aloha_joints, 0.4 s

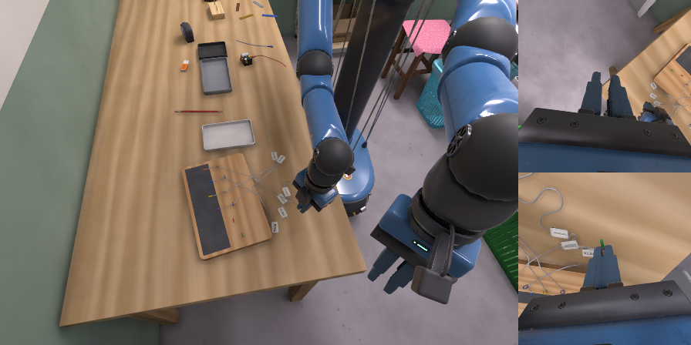R joints -28 50 54 -7 -102 49, 642 54 69, 7 -10 -99, 39 92 -6, 3. L joints 0 85 26 0 -95 165, 816 216 330, 28 0 -96, -24 -97 -7, 14. Torso joints 574. Camera 976 100 739, -47 -25 -85, -48 88 0
[0.002, 1.486, 0.460, 0.004, -1.662, 2.886, 0.15, -0.491, 0.871, 0.936, -0.125, -1.789, 0.858, 0.03, 0.574]

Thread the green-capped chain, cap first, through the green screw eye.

[0.002, 1.485, 0.461, 0.004, -1.663, 2.886, 0.15, -0.441, 0.996, 0.713, -0.071, -1.642, 0.006, 0.00, 0.574]
